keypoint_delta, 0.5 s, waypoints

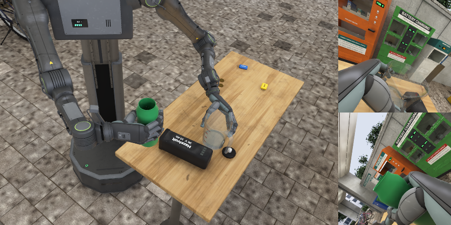R -3 699 697, 61 0 80, 80 0 -61, 19, tips 19 34 145, 25 75 147, 5 67 147, -15 74 143, -33 97 129. L 264 923 833, -33 51 -79, -92 0 39, 105, tips 16 2 148, 25 -123 148, 4 -119 149, -15 -114 145, -33 -114 127. Camera 1042, 5 71 70, 100 -6 0

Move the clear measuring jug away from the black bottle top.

R500499500511501492487501510t503537487i500489497m501493497r500496499l500499500 L483480605622510424608511561t503451497i499532505m500517500r500506501l500498500
